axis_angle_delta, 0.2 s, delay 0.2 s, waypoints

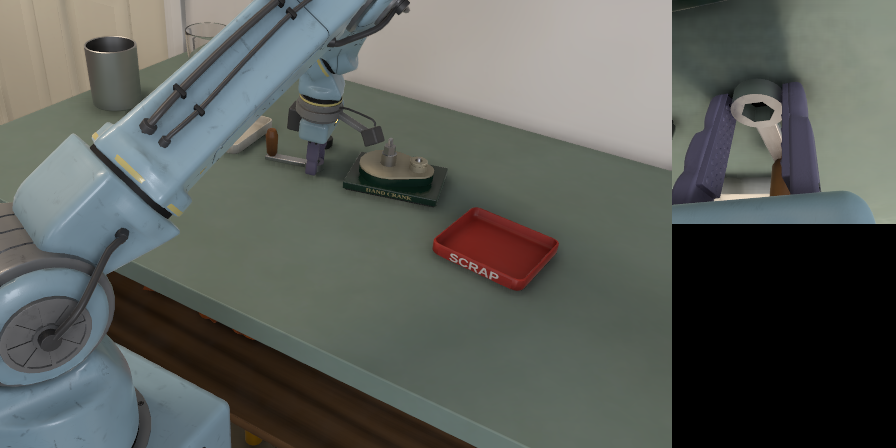R 615 67 13, -1 8 -100, -96 -26 -1, 30. Base. Camera -187 -410 527, 73 39 -55, 50 -86 6

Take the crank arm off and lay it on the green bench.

position: 0.0 0.0 -0.1; rotation: 0.87 0.47 0.18 0.1; gripper: 4.2
base: 0.0 0.0 0.0
